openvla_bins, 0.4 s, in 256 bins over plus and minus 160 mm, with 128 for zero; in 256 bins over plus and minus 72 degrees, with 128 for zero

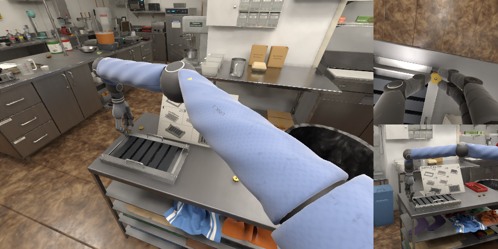R -348 27 940, 0 81 59, 19 -58 80, 14, tips 0 -22 176, 15 14 177, -15 15 177. Head -9 35. Camera 633, 0 -81 -58

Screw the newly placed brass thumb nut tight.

128 128 128 128 126 127 0 128 123 130 128 130 128 128 131 129 128 128
